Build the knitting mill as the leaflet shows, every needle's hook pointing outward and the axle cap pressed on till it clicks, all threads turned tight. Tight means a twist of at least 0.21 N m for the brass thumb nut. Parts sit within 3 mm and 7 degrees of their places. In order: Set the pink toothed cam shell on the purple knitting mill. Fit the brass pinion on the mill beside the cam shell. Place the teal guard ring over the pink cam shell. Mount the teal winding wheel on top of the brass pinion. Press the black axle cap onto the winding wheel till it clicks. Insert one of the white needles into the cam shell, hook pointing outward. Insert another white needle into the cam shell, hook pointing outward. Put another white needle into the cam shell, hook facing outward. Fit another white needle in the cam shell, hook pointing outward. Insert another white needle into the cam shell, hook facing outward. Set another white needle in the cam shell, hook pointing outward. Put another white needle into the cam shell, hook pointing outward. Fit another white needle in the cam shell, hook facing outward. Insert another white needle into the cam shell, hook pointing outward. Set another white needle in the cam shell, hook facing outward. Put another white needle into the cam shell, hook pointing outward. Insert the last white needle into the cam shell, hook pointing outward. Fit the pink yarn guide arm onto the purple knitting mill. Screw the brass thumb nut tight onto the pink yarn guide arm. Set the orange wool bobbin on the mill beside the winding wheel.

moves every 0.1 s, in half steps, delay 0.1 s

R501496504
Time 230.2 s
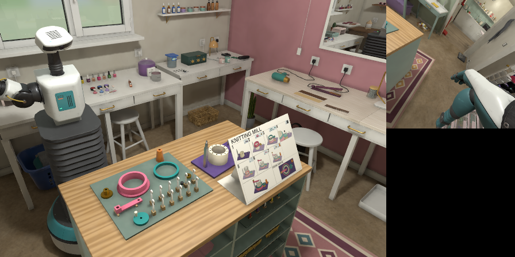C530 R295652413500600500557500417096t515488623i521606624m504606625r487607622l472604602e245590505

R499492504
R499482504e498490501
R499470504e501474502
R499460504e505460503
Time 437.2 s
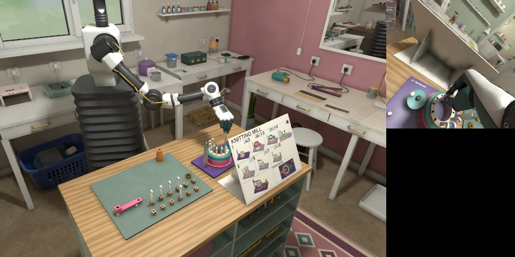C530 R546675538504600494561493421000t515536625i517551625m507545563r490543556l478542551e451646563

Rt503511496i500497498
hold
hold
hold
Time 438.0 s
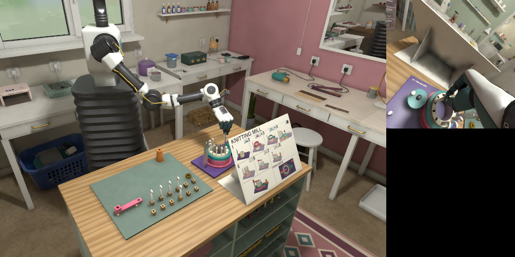C530 R545676538504600494561493421000t516536624i517551625m507545563r490543556l478542551e451647564

R504502499
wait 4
Rt501511497
hold
hold
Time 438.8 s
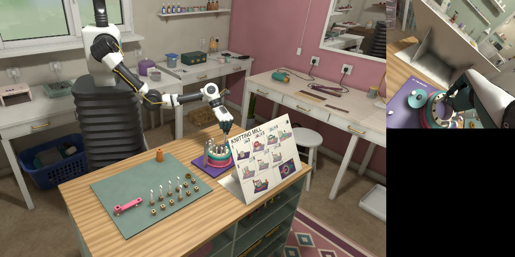C530 R545676538504600494561493421000t516536624i517551625m507545563r490543556l478542551e451647564

hold
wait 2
R504502499500494500500
R502502499500490500500
R502502499500490500500
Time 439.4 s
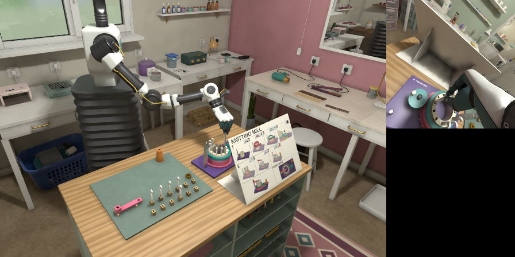C530 R545676538505600494563493423000t516536625i517551625m507545563r490543556l478542551e450648563

R502504499501490502500
R502504499
R504502499500498500500
hold
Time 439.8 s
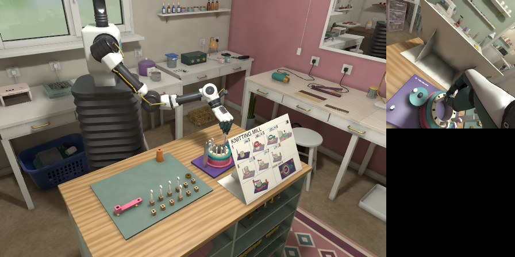C530 R545676539505600495567493426000t516536625i517552626m507545563r490543556l478542551e449648563

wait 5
R502504499500502500500
R502506499
R503508497
R503508497
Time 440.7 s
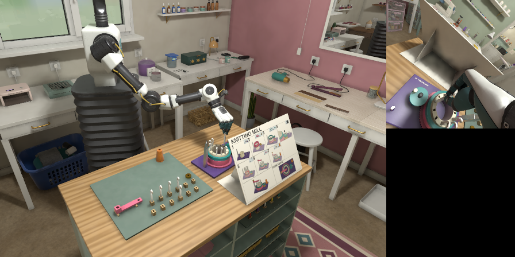C530 R545677539505600495566493425000t516537625i517552626m507545563r490543556l478542551e449648563

R504510499
R504510499
R503510497
R503510497503500501500
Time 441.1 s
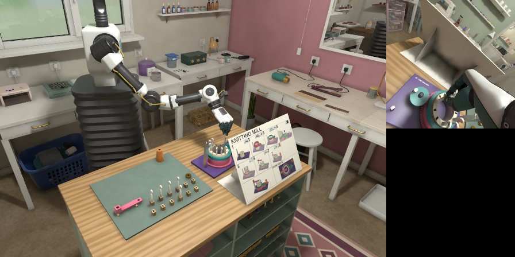C530 R545678538505600494566493426000t516537625i517552626m507545563r490543556l478542551e449649563

R503512497
R505512496503500501500t500511496i501497498
R503514497
R505512496
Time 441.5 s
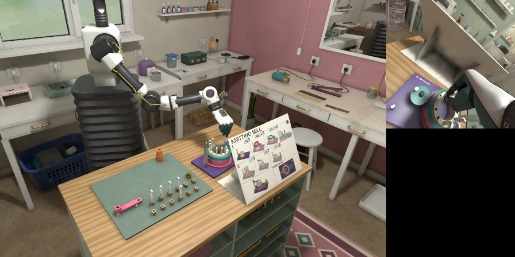C530 R545680538504600496566494425000t515537624i517552626m507545563r490543556l478542551e449648562

R503512497503500501500
R503512497
R503512497
R504514499
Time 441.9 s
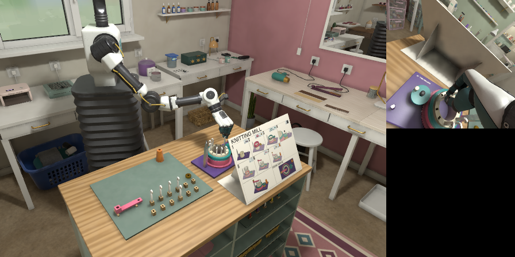C530 R545683538504600497566496425000t515537624i517552626m507545563r490543556l478542551e449648562

R504512499
R504514499
R504514499
R504514499
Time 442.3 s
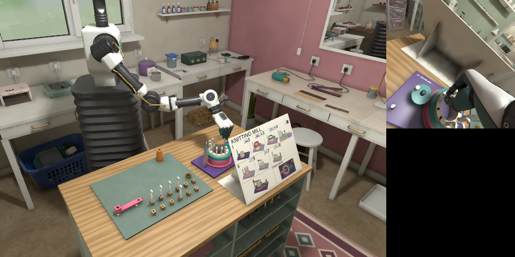C530 R545685538504600497566496425000t515537624i517552626m507545563r490543556l478542551e449649562

R503512497t502511497i500496498
R501510497
hold
R504504499
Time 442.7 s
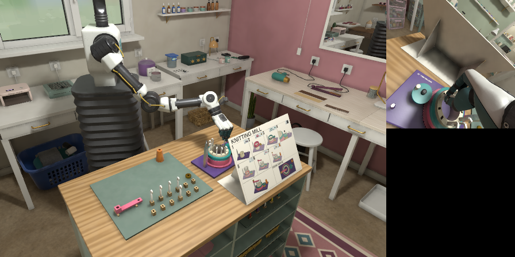C530 R545686538504600497566495425000t515537624i517552626m507545563r490543556l478542551e449649562

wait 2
Rt501506498i500498499
Rt501500500i500501500
Rt500498500i500502501
Rt500496500i499505501
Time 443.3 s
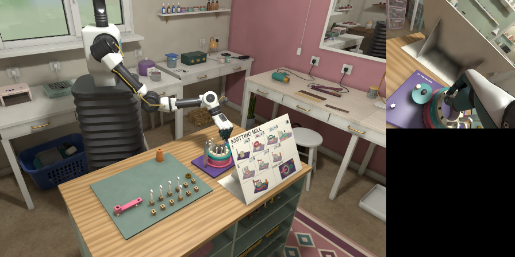C530 R545686538504600497566496425000t515535625i517552626m507545563r490543556l478542551e449649562

Rt500492500i498517502m500499503r500499502l500499501
Rt500493499i498515499m500499507r500497503l501497503
Rt500498500i499508499m500498507r500498506l501498505
Rt500504500i500500498r500499504l500499503
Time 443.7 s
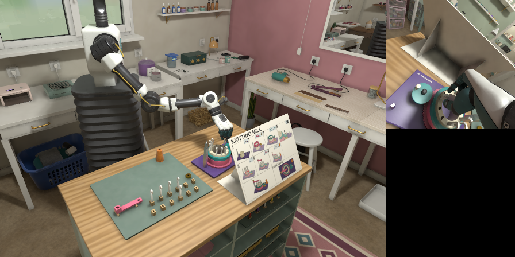C530 R545687538504600497566496425011t515528624i515563627m507544568r490540558l479539553e449649562

Ri500498499m500499503l500500502
Rr500500502l500501503
R504494499i500499500m499500502
R504478499m499500502r500500502l500500503
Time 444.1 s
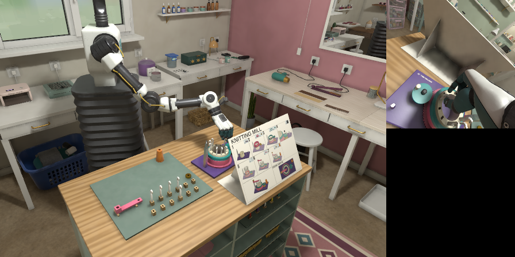C530 R545687538504600497566496425005t515532625i515562625m507543572r490540562l478539557e449649562

R502460493m500501502r500500502
R499450485r500500502
R496454474m500501501r500500502l501500501
R492472465
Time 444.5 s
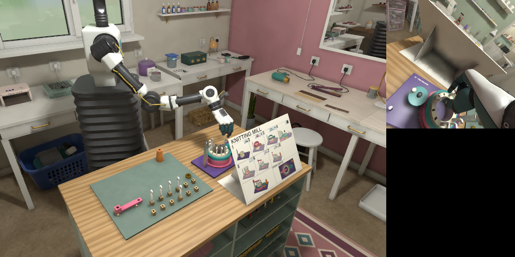C530 R545677536504600497566495425005t515532625i515562626m507543574r490540565l478539559e449648561

R492486458
R493494460
R495500472
R498502488
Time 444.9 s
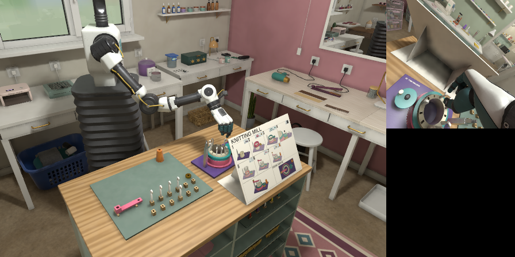C530 R542674528504600497566496425005t515532625i515562626m506544574r490540566l479539560e448648554

hold
hold
hold
B501501496
B506505485
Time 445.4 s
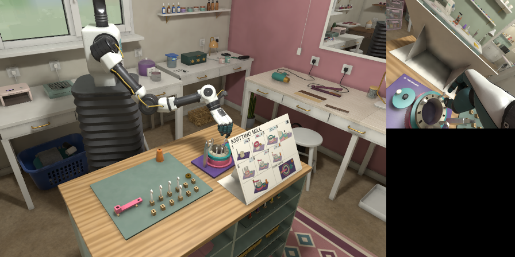C530 R542674528504600497566496425005t515532625i515562626m506544574r490540566l479539560e448648554

B512511470
B518515455
B522519444
B526522436
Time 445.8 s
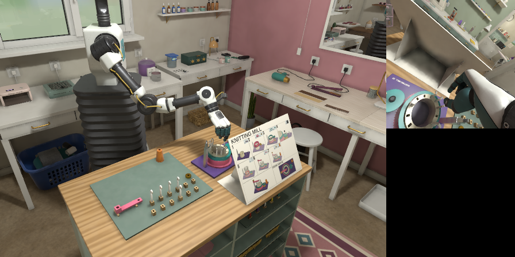C530 R538674519503600497560496420005t515532625i515562626m506544574r490540566l479539560e447648554

B528523432
B527521433
B525520437
B521518446
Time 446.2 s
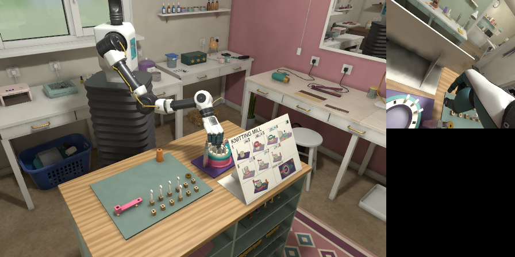C530 R528674502503600496542495410005t515532625i515562626m506544574r490540566l479539560e445648553

R501502496 B516514459
B510509474
B504504488
hold
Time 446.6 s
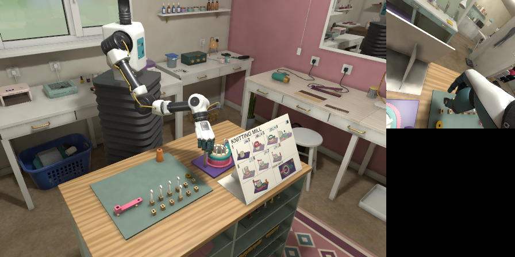C530 R519674491502600496530496405005t515532625i515562626m506544574r490540566l479539560e443648553

hold
hold
hold
hold
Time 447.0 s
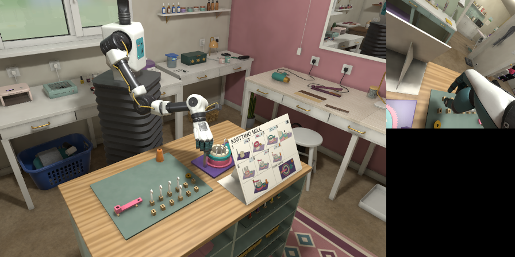C530 R518674491502600496530496405005t515532625i515562626m506544574r490540566l479539560e443648553

hold
hold
hold
R495504491499488503500
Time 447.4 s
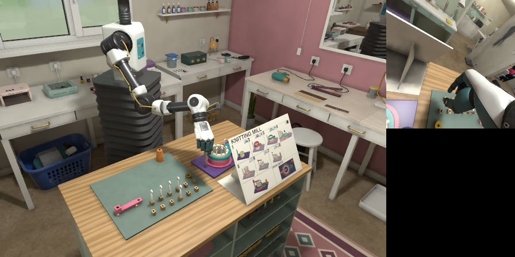C530 R519674491502600496530496405005t515532625i515562626m506544574r490540566l479539560e443648553

R491504484499476504500
R483506474498464507500
R479508469497454509500
R477510468495448510500
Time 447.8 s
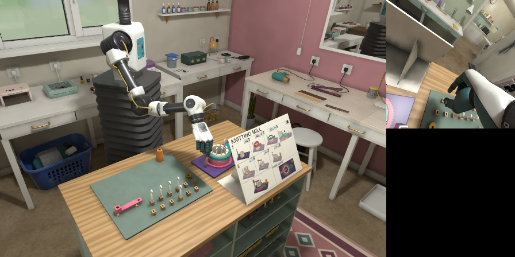C530 R516674488500600495545496411005t515532625i515562626m506544574r490540566l479539560e439649550

R474508466493446511500
R472508467492446509500
R475510468492446509500
R472512467492446507500
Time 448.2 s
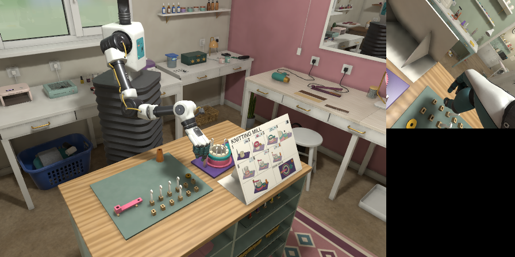C530 R509676481495599488579497439005t515532625i515562626m506544574r490540566l479539560e425648538

R472510467491448505500
R472510467491448505500
R472512467489446506500
R472512467489446504500
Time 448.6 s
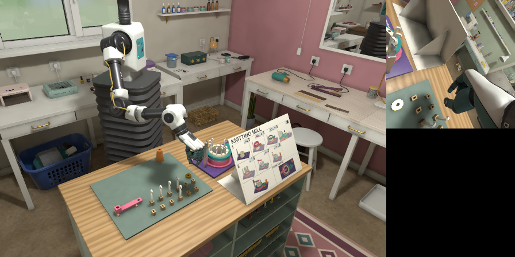C530 R504678475496598480596498470005t515532625i515562626m506544574r490540566l479539560e417645531

R472512467490446501500
R472514465489448499500
R472516465489448499500
R472518465489448499500
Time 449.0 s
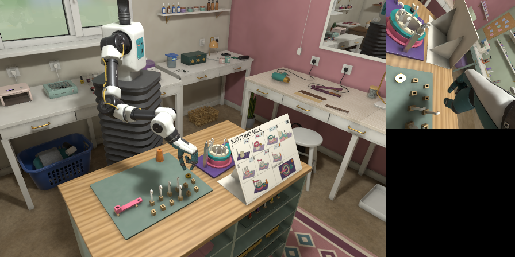C530 R497680468504596471599499510005t515532625i515562626m506544574r490540566l479539560e409638523

R474516466489450497500
R477516470491456497500
R480518471493460498500
R483522474493466498500
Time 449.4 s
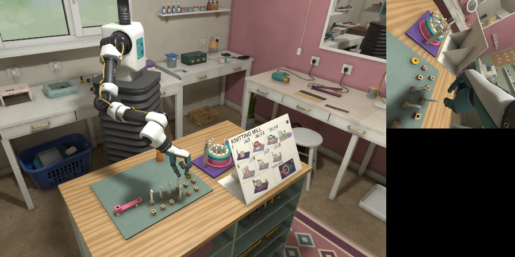C530 R491683462518593467587500548005t515532625i515562626m506544574r490540566l479539560e409631518

R489524478495474497500
R493526485497486499500
R499524490
R502518493500498500500
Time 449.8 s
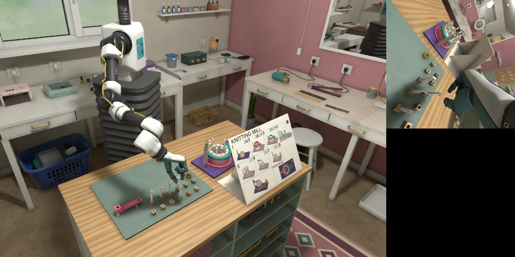C530 R489687459525591468579500562005t515532625i515562626m506544574r490540566l479539560e412630517

hold
hold
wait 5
R504504492
R503506491
